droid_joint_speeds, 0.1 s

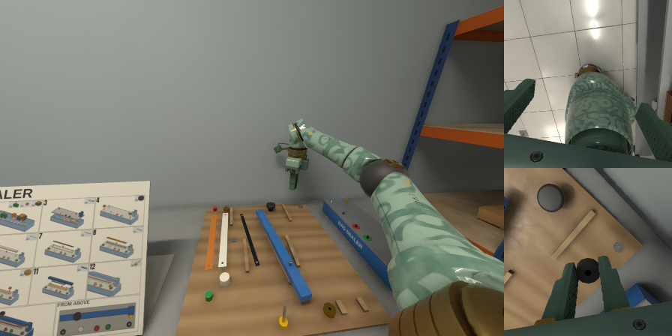R joints 125 72 -92 61 -139 131 106, 523 -612 128, 2 0 -100, 26 -96 0, 23. L joints 63 96 -36 144 142 -116 118, 330 350 63, -7 -1 -100, 49 -87 -3, 110. Torso joints 153. Base. Head -46 20. Camera 221 -67 423, 65 -67 -35, -72 -70 0

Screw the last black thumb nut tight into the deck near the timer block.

[0.34, 0.45, -0.15, 0.07, -0.26, 0.23, -0.93, 1.00, 0.00, 0.00, 0.00, 0.01, 0.00, 0.00, 0.01, 0.00, 0.000, 0.000, 0.000, 0.00, 0.00, 0.00]
